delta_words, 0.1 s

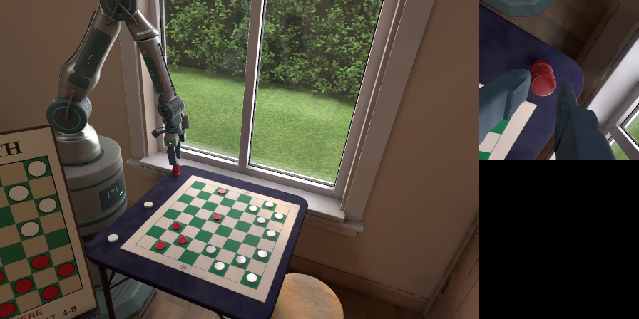R -219 689 1188, 2 97 23, 11 -23 97, 33. Base. Camera 1484, 3 50 87, 100 -7 0

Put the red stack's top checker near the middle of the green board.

R down 4
